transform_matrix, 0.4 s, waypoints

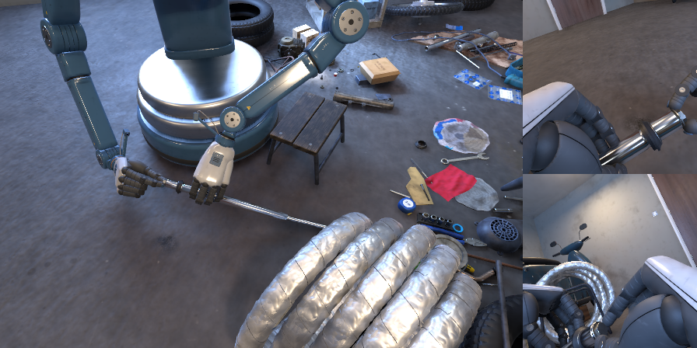R 465 -178 161, 38 89 -25, 80 -19 56, 5, tips 20 48 176, 22 85 178, 9 63 92, -14 60 82, -31 58 75. L 505 -56 136, -6 -37 -93, -94 32 -7, 23, tips 22 -44 177, 29 -88 178, 6 -88 178, -18 -88 173, -40 -87 155. Camera 1190 78 1002, -64 8 -77, 15 99 -3
right matrix: -0.454 0.804 0.383 0.465 0.413 -0.191 0.891 -0.178 0.789 0.563 -0.246 0.161; gripper: 0.005; thumb: 0.020 0.048 0.176; index: 0.022 0.085 0.178; middle: 0.009 0.063 0.092; ring: -0.014 0.060 0.082; little: -0.031 0.058 0.075
left matrix: -0.325 -0.944 -0.057 0.505 -0.872 0.322 -0.368 -0.056 0.366 -0.070 -0.928 0.136; gripper: 0.023; thumb: 0.022 -0.044 0.177; index: 0.029 -0.088 0.178; middle: 0.006 -0.088 0.178; ring: -0.018 -0.088 0.173; little: -0.040 -0.087 0.155

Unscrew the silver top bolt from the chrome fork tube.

right matrix: -0.608 0.705 0.365 0.466 0.413 -0.113 0.904 -0.176 0.678 0.700 -0.222 0.161; gripper: 0.006; thumb: 0.022 0.046 0.176; index: 0.022 0.085 0.177; middle: 0.009 0.062 0.099; ring: -0.014 0.058 0.088; little: -0.029 0.057 0.080
left matrix: -0.321 -0.945 -0.058 0.506 -0.872 0.319 -0.370 -0.057 0.368 -0.068 -0.927 0.137; gripper: 0.008; thumb: 0.026 -0.072 0.168; index: 0.029 -0.077 0.174; middle: 0.007 -0.079 0.174; ring: -0.018 -0.085 0.172; little: -0.039 -0.086 0.155
